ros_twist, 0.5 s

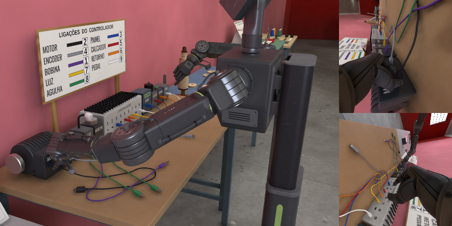R 450 -368 224, 58 5 -81, -9 100 0, 14, tips 12 21 104, 13 58 105, 6 36 62, -8 34 55, -18 33 50. L 641 281 46, 65 -2 -76, 0 100 -3, 8, tips 12 -24 104, 13 -52 106, 5 -38 53, -8 -36 47, -18 -35 43. Base. Camera -160 1190 652, 36 -87 -33, -92 -39 2

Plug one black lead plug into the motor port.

right_twist: {linear: {x: 0.000, y: 0.001, z: 0.000}, angular: {x: 0.00, y: 0.00, z: 0.00}}
right_gripper: {position: 0.014}
right_thumb: {thumb_x: 0.000, thumb_y: 0.000, thumb_z: 0.000}
right_index: {index_x: 0.000, index_y: 0.000, index_z: 0.000}
right_middle: {middle_x: 0.000, middle_y: 0.000, middle_z: 0.000}
right_ring: {ring_x: 0.000, ring_y: 0.000, ring_z: 0.000}
right_little: {little_x: 0.000, little_y: 0.000, little_z: 0.000}
left_twist: {linear: {x: 0.000, y: -0.010, z: -0.003}, angular: {x: 0.00, y: 0.00, z: 0.00}}
left_gripper: {position: 0.000}
left_thumb: {thumb_x: -0.002, thumb_y: 0.003, thumb_z: 0.002}
left_index: {index_x: 0.000, index_y: -0.005, index_z: 0.001}
left_middle: {middle_x: 0.000, middle_y: 0.000, middle_z: 0.000}
left_ring: {ring_x: 0.000, ring_y: 0.000, ring_z: 0.000}
left_little: {little_x: 0.000, little_y: 0.000, little_z: 0.000}
cmd_vel: {linear: {x: 0.000, y: 0.000}, angular: {z: 0.000}}
